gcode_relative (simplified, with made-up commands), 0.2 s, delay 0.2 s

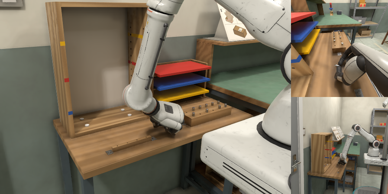R 562 7 9, 52 -24 -82, -40 -91 1, 0, tips 25 52 155, 26 78 157, 9 63 89, -14 61 79, -31 60 72. Base. Camera -181 561 480, 80 -49 -35, -52 -85 0

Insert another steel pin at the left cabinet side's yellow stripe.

G91 G1 X0.3 Y-2.9 Z6.0 A-2.2 B4.9 C3.8 S0.0
M100 (thumb) 0.0 -1.0 0.1
M100 (index) 0.0 1.0 0.1
M100 (ring) 0.4 -0.6 1.4
